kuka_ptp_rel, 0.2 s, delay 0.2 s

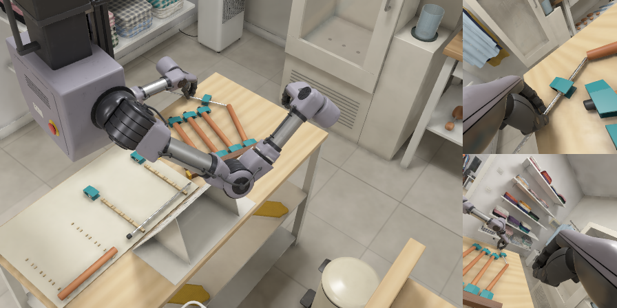R joints 39 27 88 87 -90 -49, 602 -249 1143, 17 47 -87, 30 81 50, 0, tips 14 40 124, 21 50 125, 5 50 124, -12 41 60, -27 39 55. L joints 22 -1 65 -10 -51 15, 613 277 820, 1 0 -100, -98 -19 -1, 2, tips 18 -37 124, 21 -57 126, 5 -52 123, -12 -43 56, -28 -41 51. Torso joints 533. Base. Camera -417 -1035 2231, 49 49 -73, 75 -66 5

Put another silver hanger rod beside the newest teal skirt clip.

R: PTP_REL {A1 0.05, A2 0.01, A3 -0.06, A4 0.00, A5 -0.03, A6 -0.03}
R: GRIP(0.1)
L: PTP_REL {A1 -1.03, A2 1.13, A3 1.60, A4 1.45, A5 -0.50, A6 -0.61}
L: GRIP(0.0)
